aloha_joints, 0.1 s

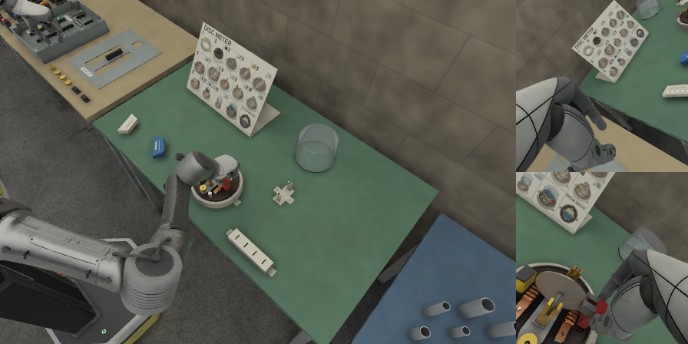R joints 43 73 -72 113 30 -49 76, 623 -356 117, 0 2 -100, 100 -2 0, 8, tips 16 34 134, 17 66 135, 7 48 68, -11 47 60. L joints 68 107 -78 127 94 -34 6, 526 439 314, 0 0 -100, -87 50 0, 12, tips 15 -31 134, 16 -71 135, 7 -47 80, -11 -43 71. Torso joints 868. Base. Camera 286 -822 1044, 39 37 -84, 69 -73 1
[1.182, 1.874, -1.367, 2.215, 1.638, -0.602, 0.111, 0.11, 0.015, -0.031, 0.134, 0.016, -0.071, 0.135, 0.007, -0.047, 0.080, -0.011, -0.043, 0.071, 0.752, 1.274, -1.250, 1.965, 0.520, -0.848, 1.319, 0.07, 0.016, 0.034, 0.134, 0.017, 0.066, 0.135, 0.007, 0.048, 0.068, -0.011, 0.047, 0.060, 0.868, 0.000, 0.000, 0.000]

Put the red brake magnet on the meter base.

[1.182, 1.875, -1.367, 2.215, 1.638, -0.602, 0.111, 0.11, 0.015, -0.032, 0.134, 0.016, -0.071, 0.135, 0.007, -0.047, 0.080, -0.011, -0.043, 0.071, 0.743, 1.267, -1.249, 1.958, 0.508, -0.844, 1.322, 0.00, 0.016, 0.050, 0.129, 0.019, 0.051, 0.130, 0.007, 0.048, 0.068, -0.011, 0.046, 0.060, 0.868, 0.000, 0.000, 0.000]
